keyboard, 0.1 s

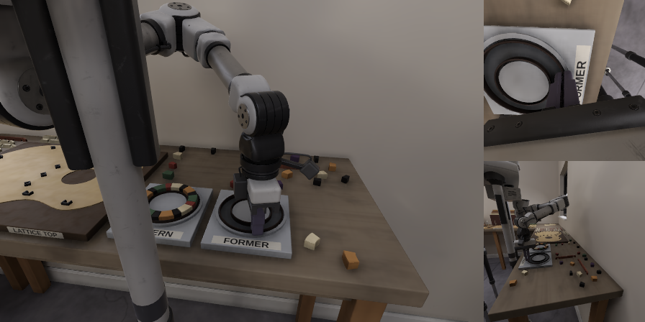R 37 325 380, 1 100 0, 13 0 -99, 2. Base. Camera 1220, 1 44 90, 100 -2 0

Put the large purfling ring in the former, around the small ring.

> z12
